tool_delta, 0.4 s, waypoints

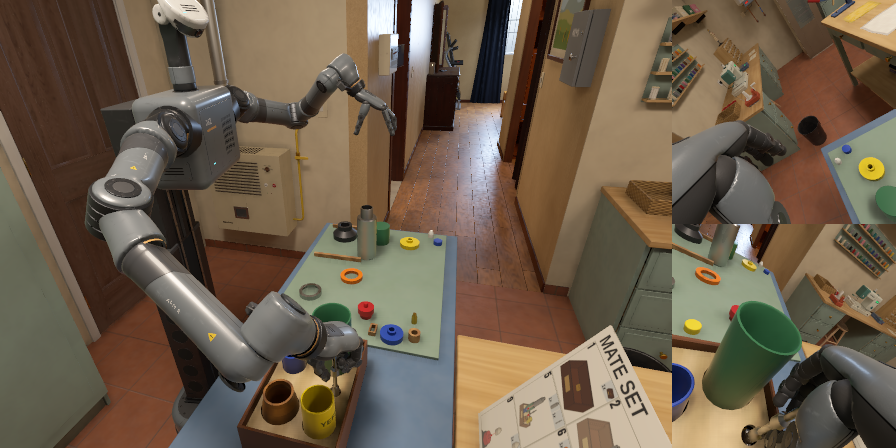R -23 539 470, 0 100 5, 78 -3 62, 23, tips 17 27 123, 25 67 124, 6 67 124, -13 40 66. L 117 288 1219, 0 100 0, -99 0 11, 96, tips 17 13 122, 29 -106 123, 6 -107 125, -18 -107 121. Base. Camera 663, -2 46 89, 100 4 0

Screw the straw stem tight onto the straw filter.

R502500500500500500487t500505500i500493500m500492500r500500500 L500502499500500500500 B500500500
